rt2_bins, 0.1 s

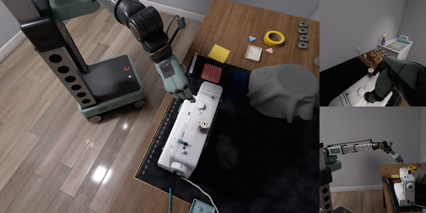R 303 -853 384, 50 -11 -86, -25 -97 -2, 36, tips 15 12 124, 15 81 125, 6 44 74, -10 40 66. Camera 105 -1134 899, 15 45 -88, 93 -36 -3

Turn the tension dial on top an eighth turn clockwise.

0 131 127 121 127 129 129 157 128 128 128 128 128 128 128 128 128 128 128 128
